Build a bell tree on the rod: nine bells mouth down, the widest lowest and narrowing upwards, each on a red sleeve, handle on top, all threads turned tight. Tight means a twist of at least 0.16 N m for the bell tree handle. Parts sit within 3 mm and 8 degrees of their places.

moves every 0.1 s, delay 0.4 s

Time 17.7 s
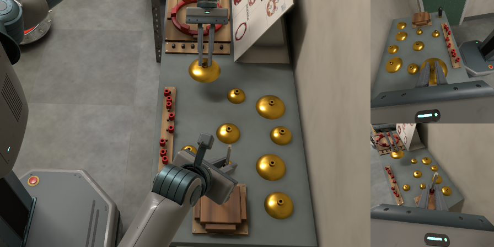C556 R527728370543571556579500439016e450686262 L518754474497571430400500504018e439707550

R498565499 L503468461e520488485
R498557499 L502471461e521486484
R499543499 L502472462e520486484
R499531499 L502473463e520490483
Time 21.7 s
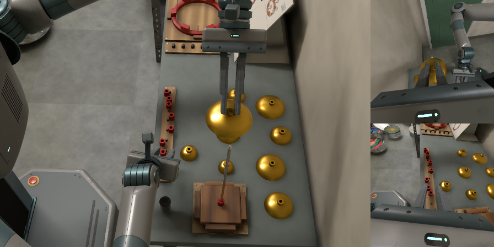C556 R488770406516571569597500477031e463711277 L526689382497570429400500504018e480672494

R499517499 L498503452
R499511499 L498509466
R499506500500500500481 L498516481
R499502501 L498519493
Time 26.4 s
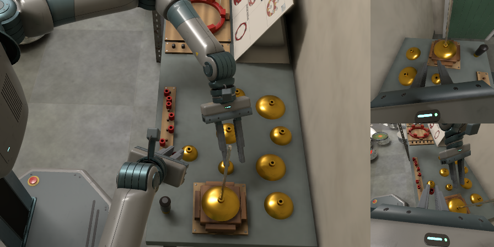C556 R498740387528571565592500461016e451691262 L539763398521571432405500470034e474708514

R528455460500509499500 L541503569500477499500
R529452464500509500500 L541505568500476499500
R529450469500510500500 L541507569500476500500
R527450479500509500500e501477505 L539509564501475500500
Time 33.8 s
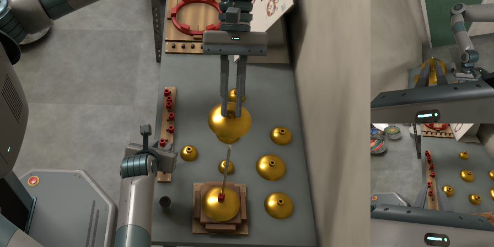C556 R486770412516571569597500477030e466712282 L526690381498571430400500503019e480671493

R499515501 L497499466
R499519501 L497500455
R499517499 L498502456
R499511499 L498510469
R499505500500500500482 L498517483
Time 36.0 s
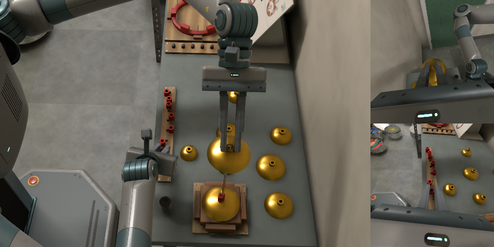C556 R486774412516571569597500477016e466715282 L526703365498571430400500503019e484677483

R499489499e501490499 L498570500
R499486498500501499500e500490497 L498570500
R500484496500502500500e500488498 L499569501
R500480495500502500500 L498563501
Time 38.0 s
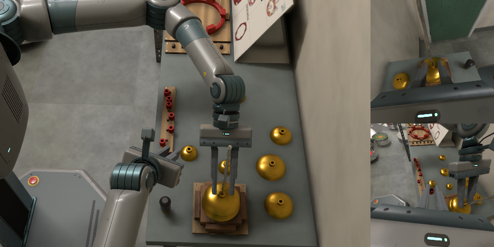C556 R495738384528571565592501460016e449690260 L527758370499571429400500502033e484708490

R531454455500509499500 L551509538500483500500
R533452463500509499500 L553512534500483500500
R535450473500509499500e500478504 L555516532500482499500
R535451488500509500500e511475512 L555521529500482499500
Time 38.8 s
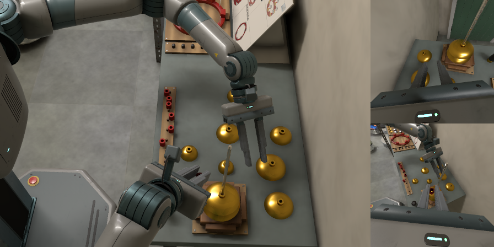C556 R514710358539570559583500444016e437680253 L555762393523571433406500467033e480708500

R504491506500501499500
hold
hold
R499499501
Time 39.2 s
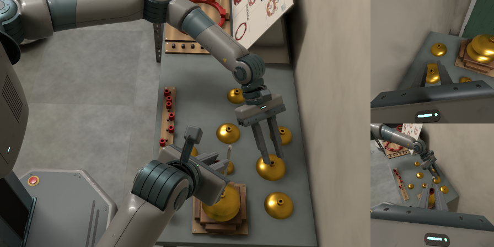C556 R521701361542571557580501440016e442674258 L566770398532571437411499455033e481711497

hold
R499497501 L499500500
R500484503 L499507501
R502471506 L500515501
R508470514 L500518502
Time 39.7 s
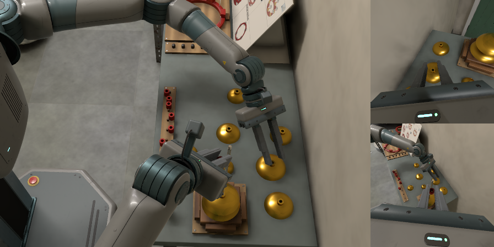C556 R522700362543570557580500440016e443674258 L566771398533571437412500453033e481711497

R513479521 L500516502
R514491522 L499510501
R512500518 L499506500500500499479
R507506511
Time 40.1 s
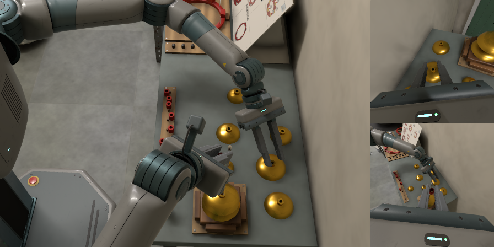C556 R523694363542570557580500440016e444671260 L566774398533571437412500453033e481714496

R503509505
R500508502 L498500500500500500500
L498500500500500500492
hold
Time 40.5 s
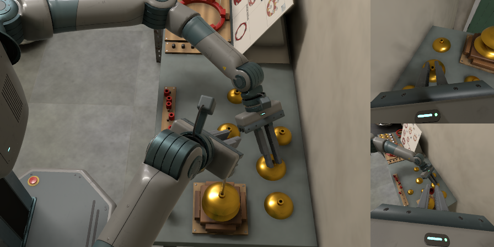C556 R527693369542571557580500440016e449669265 L567777399533571437412500453018e481715496

hold
hold
R499510501 L499494501
R499523501 L498487500
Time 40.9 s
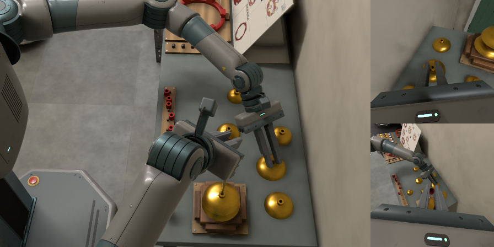C556 R527695369543570557580500440016e449670265 L567777399533570437412500453018e481715496

R499540501e500516495 L497475500500502500500
R499553500 L495463499500504500500
R498560500 L491455499500506500504
R498565500 L489452499500507500500
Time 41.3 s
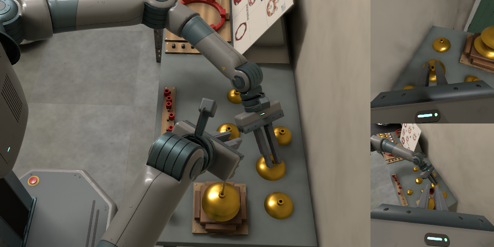C556 R527697369542571557580500440016e450671265 L566776399533571438412500453018e481715497

R499566501 L486454498500508500500
R498566501 L485456498500508500500
R498566500e503531498 L484460498500507500500e501481503
R498565500 L485463498499506500500e501482502
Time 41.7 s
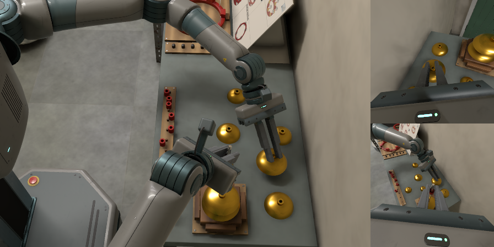C556 R527715369543570557580500440016e449679263 L565765398530571436409500458018e481709498

R498560500 L485466497499505500500
R498553501 L485469498500505500500
R498542501 L485471498500505500500
R498531501 L485473497500505500500
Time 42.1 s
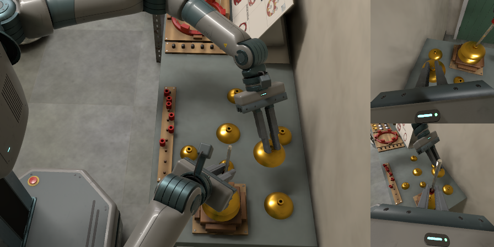C556 R527735369542570557580500440016e450689261 L560752397525571434406500465018e481703500

R499519500 L485474497500505500500
R499510500500500500515 L485474497500504500500
L485475497500504500500
L485475497499504500500
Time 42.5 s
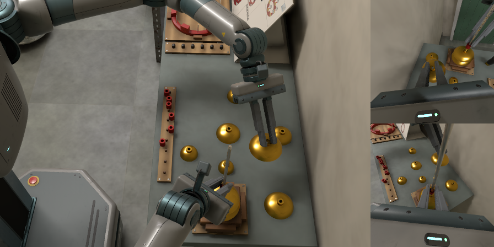C556 R527750369542570557580500440016e450696261 L556743397522571433405500470018e480698502

R498498500 L485476497499504500500
R497497498 L485477498500504500500
R492496495 L485477497500504500500
R487495493500499500500 L485476497500504500500
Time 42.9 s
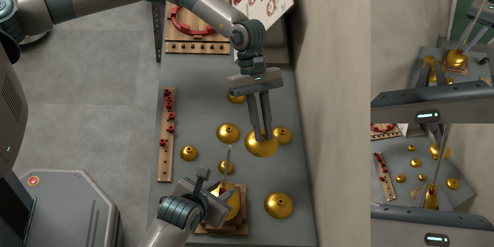C556 R527753369542570557580500440031e450698261 L552736395519571432403500474018e480694502

R477495497500496500500 L484476496500504500500
R469497505500494500500 L484476496500504500500
R461500519499491500500 L484476496500505500500
R456504534499490500500e507501505 L484475496500505500500
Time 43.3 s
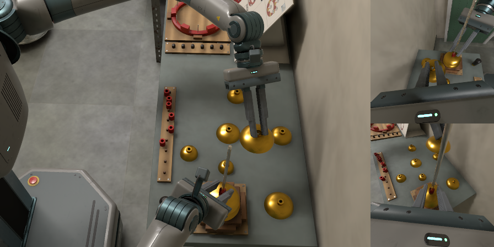C556 R525753368542570557580500440031e448697260 L548729394516571431402500478018e480691503

R456507545500489500500e516502514 L483474495499505500500
R458509551500489500500 L482474495499505500500
R462510554500490500500 L481471494499505500500e501486495
R464512555500490500500 L480469493500506500500e500483495
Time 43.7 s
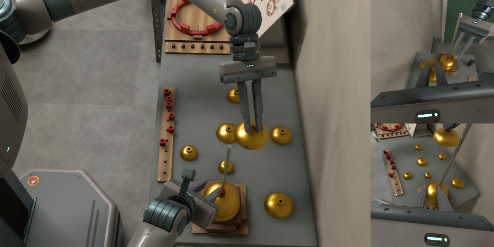C556 R515752371538571560584500446031e447698258 L543722393512571431402500483018e479688503

R466513556500490500500 L478467491500506500500
R467514556500490500500 L477466489500507500500
R467516558500490500500 L476462487500507500500
R468518559500489500500e532521544 L476460485500508500500
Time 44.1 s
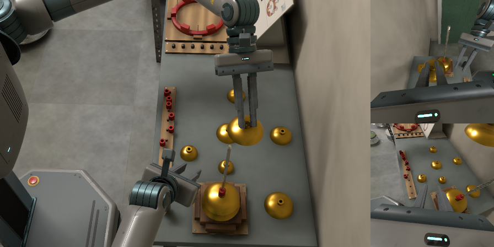C556 R503756387531571563590500456031e454699265 L538714391509571430401500488018e479684503

R469522559500489500500e531522547 L478457482500509500500
R472524556500489500500e528521546 L481458481500509500500
R478524544500491500500 L486464482
R484521529501493500500 L491473485500504500500
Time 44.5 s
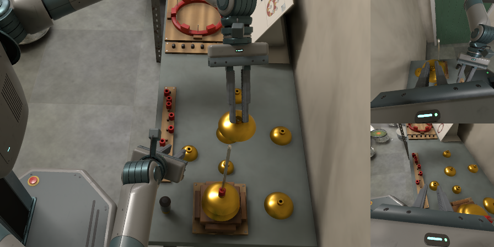C556 R493761405524571566594500466031e463705277 L531703387503571429400500495018e479678500

R491514516 L495483490
L497491495
hold
hold
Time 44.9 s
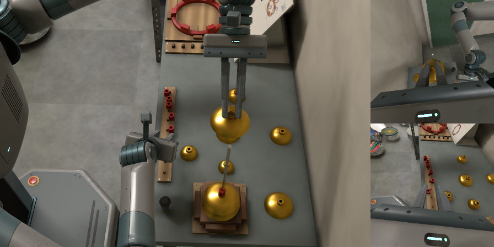C556 R486768420517571568597500476031e471711290 L527692382498571430400500503018e480672494

R499499500
hold
R499500499 L499498497
R499507500 L498498483
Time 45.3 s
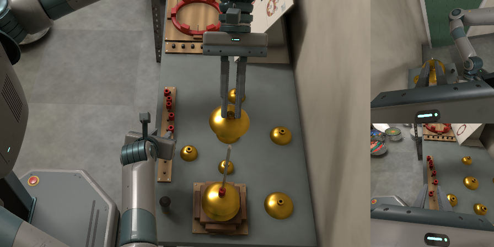C556 R485770421516570569597500478031e471713291 L526690380497571429400500504018e481671492

R499514500 L497498468
R499518500 L497500459
R499516499 L497502459
R499511499 L498510471
R499506500499500500481 L498517483
L498520493
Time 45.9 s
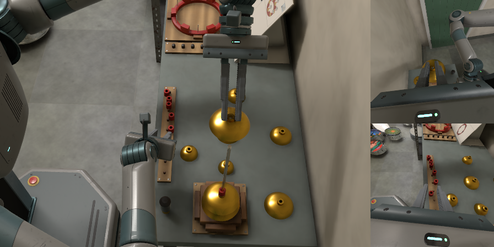C556 R485773422516570569597500478031e471716291 L526690375497571429400500504018e482670486

L498517498
R499501501500500500500 L499511501
hold
R499501500500500500494
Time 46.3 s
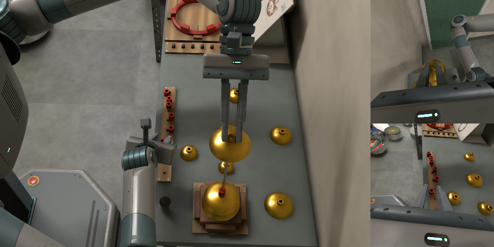C556 R485776421516571569597500478017e470718291 L526693366497571430400500504018e484672481

hold
hold
hold
hold
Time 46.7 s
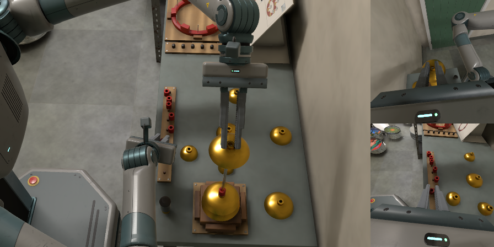C556 R485776421516571569597500478017e470718291 L526697365497571429400500504018e484674482

R499494500e502493501 L498509500
R499488500e503488501 L499520500
R499483501e503486499 L499536500
R499482500e503485501 L499546500
R499481499500501500500e502485498 L499554500
R500479497 L499557501
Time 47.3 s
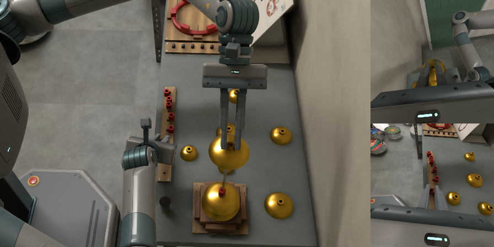C556 R485775421516571569597500478016e470717291 L526699365497571430400500504018e484675482

R501474493500502500500 L499558501e502532506
R502471490500503500500 L498558501
R502468485500504500500 L498558500
R503468482500504500500 L498558500
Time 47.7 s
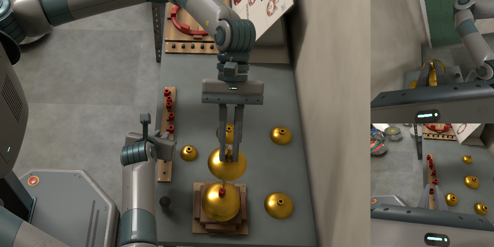C556 R485770421516571569597500477016e471712291 L526715365497571429400500504018e485684485

R504469479500505500500 L499555500
R505471478500504500500 L499551501
R505472476500504500500e487478478 L499541501
R506474475500504500500e486477477 L499530501
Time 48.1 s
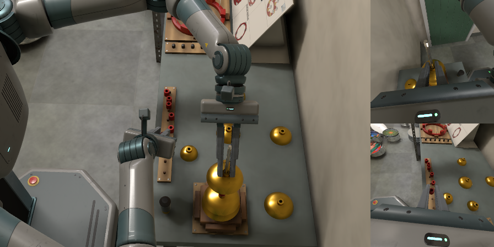C556 R486761417519571568596500473016e470706287 L526733365497571429400500504018e485693486

R507474473500504500500 L499517500
R507475472500504500500 L498510500500500499516
R508475471500504500500 L499503500
R509475469500505500500
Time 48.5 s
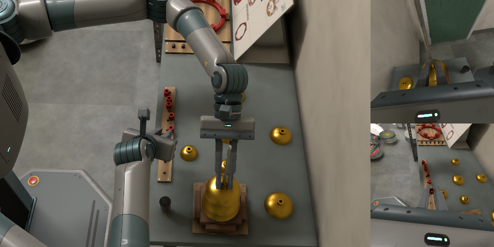C556 R488752410522571567595500469016e466700280 L526747365497571429400500504018e485702487

R510475467500505500500 L499500502
R511475465500505500500 L499498505
R512474463499505500500e475485474 L500497510500499500500
R513473461499505500500e473483474 L503495516500498500500
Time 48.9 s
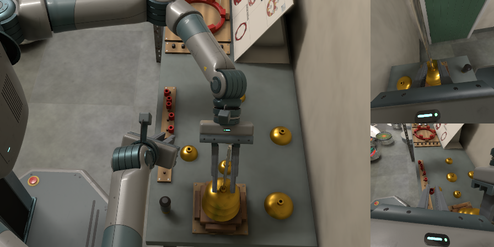C556 R491745401525571566594500465016e460694272 L526750365498571429400501504034e485704487

R514471458499506500500 L511496522500497500500
R516469456500506500500 L521499525500495500500
R519466454500507500500 L535504521500493500500
R522464452500507500500 L547510515500492500500
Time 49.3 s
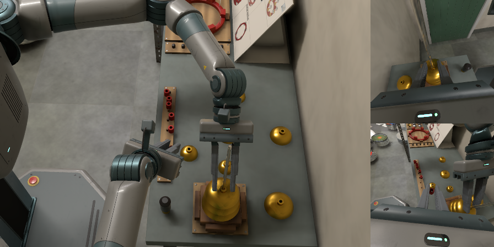C556 R495737389528571565592500460016e453689264 L526750367498571429400501503034e485703489

R525461451500508500500 L554516505500491500500
R529458452500508500500e478487486 L558520498500491500500
R532455458500509500500e486483493 L558524492500491500500
R534452467500509499500 L558527488500491500500
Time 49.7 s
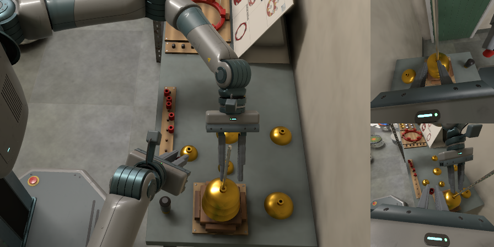C556 R501727375533571563589500453016e443685256 L535751374502571429400500497034e484704491

R535451482499508499500 L555532486500490499500
R533454496499508499500 L550535485500490499500
R527462506 L537533488500491499500
R519471511 L524528492
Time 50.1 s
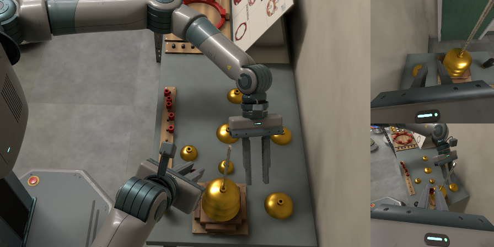C556 R511714361538571560584501446016e437681252 L553757372508571430401499488034e486709479

R511482509 L512518496500496499500
R504490507500501500500
hold
hold
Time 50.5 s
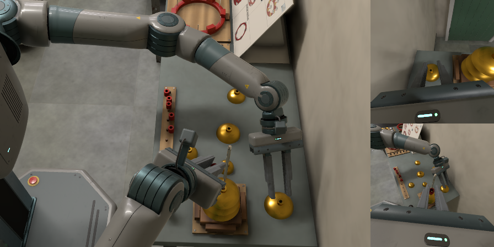C556 R520702360542571556580500440016e442675257 L567768369514571431402499480034e487714464

hold
hold
hold
hold
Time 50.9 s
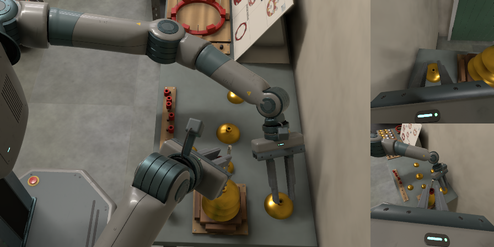C556 R521700362542571556580500440016e443673259 L568770368516571431402500478034e487715462

R499499502
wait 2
R500484504 L498507502
R502472506 L498514502
R508470514 L498518502
R514479521 L498516502
R515491522e518491519 L498510502
R512499518 L498506502500500500479
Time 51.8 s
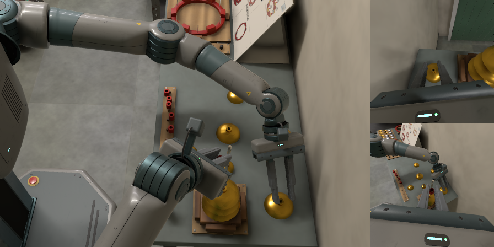C556 R522698362542571556580500440016e444672260 L568771368516571431403500478034e487716462

R507505511
R502508506
R500508503
R499505502
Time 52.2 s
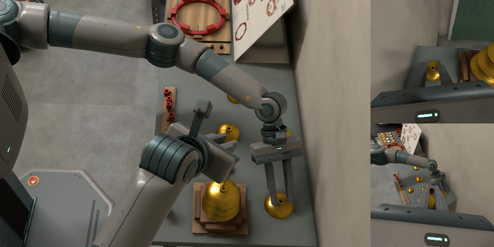C556 R526692368542571556580500440016e449668265 L568777368516571431403500478034e486719461

L499499501500500500493
hold
L499499501500500500504
hold
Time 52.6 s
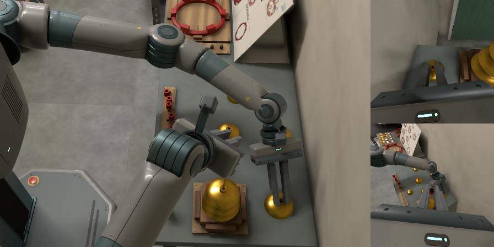C556 R527694369542571556580500440016e450669266 L568777368516571431402500478018e486719461

hold
hold
R499511501 L498493501
R499524501 L497486501
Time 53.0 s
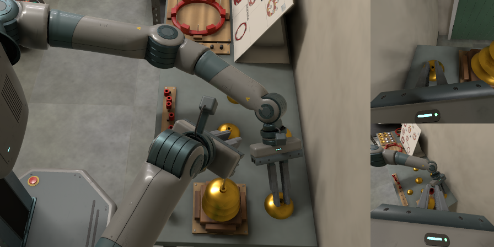C556 R527695369542571556580500440016e450669266 L568777368516571431402500478018e486719461

R499543501 L496473502500501500500
R499555501 L494462503500502499500
R498565501e501530493 L490454506500503500500
R498569501 L488451507499504500500
R498570501 L485453509499504500500
R498569502 L484455509499504500500e501475519
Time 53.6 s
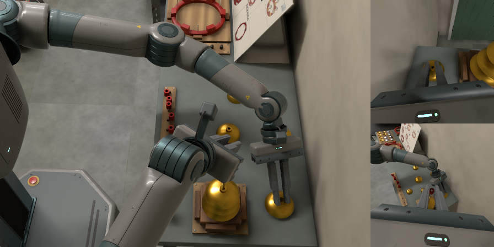C556 R527703369542571556580500440016e450674264 L568773368515571431402500478018e487716463

R499563501 L483460509500503500500e500477519
R499555501 L483463509500503500500
R499542501 L483466509500503500500
R498531501 L484469509500503500500
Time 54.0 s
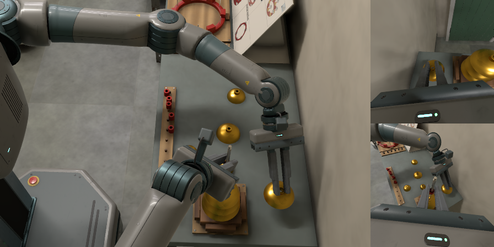C556 R527724369542571556580500440016e450684262 L565759370513571430402500482018e488708470

R498519501 L484470509500503500500
R498510501500500499514 L484471508
R499504501 L484473508500502500500
L484473508500503500500
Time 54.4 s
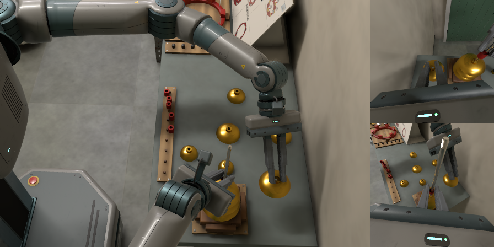C556 R527741369542571556580500440017e450692262 L560748373511571430401500485018e487702476

R498498500500500500500 L484475508
R497497498 L484475508499503500500
R492496495 L484475508
R487496494 L483475507500502500500
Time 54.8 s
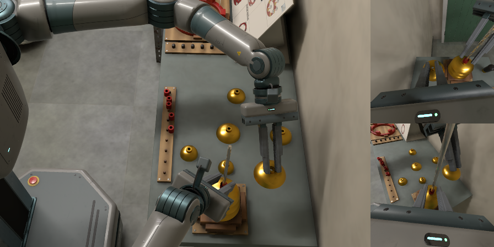C556 R527745369543571556580500440031e450694261 L555739375510571430401501487018e487697481

R479497500 L483476508500502501500
R471500511e496498496 L483475507500502501500
R465505529 L483475508500503500500
R461511546 L483474508
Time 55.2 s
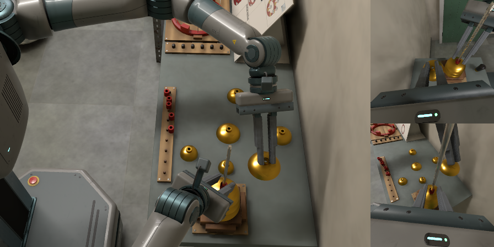C556 R526745368543571556580500440031e448693260 L551732377508571430401501490018e486694486

R459517561 L481473508500503500500
R459524570 L481472509499503500500
R467520570e543520547 L480471509
R470519570e544521554 L479470508500503500500
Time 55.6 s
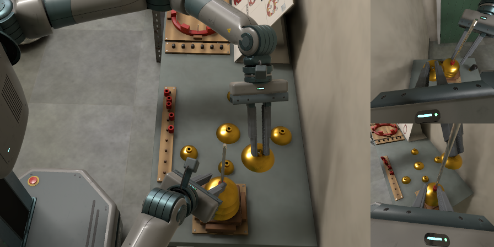C556 R519744371544570556579499439032e448693260 L546725379506571430400500492018e485690489

R472520570e543523558 L476466506500503500500
R473522570e541526564 L475463505500504500500
R474524569e537530567 L474460504500504500500
R475526569e533533568 L473456502500505500500
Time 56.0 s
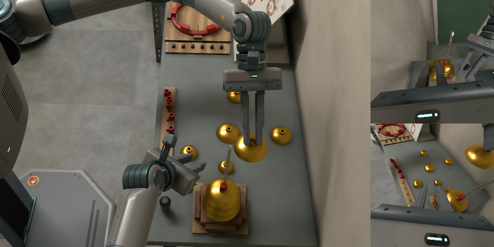C556 R507751391543571556580500440031e461699273 L540717382504571429400500495018e483686493

R477528566e527536567 L475454498500505500500e497475496
R480530560e520536563 L478454493500505500500
R484528546e512532548 L484461490
R489524531e506525531 L489471489
